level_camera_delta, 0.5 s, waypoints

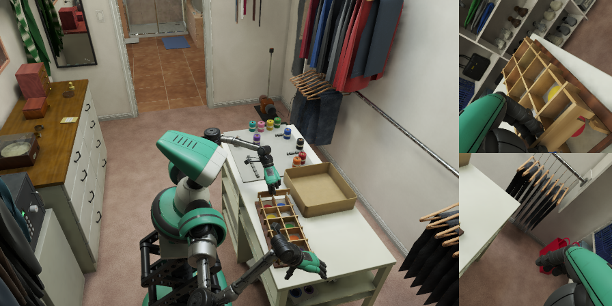R 257 1009 653, 0 100 0, 97 0 24, 96, tips 15 -12 123, 21 106 124, 4 106 125, -13 107 122, -28 104 102. L 227 1196 1256, 25 97 -2, -11 4 99, 1, tips 15 -38 124, 23 -54 125, 6 -54 125, -10 -43 55, -22 -41 51. Base. Camera 1293, 0 60 80, 100 0 0

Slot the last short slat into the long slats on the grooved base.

R500500500 L500513499500500500499t501487495i499506497m500508496r500500500l500500500 B500500500
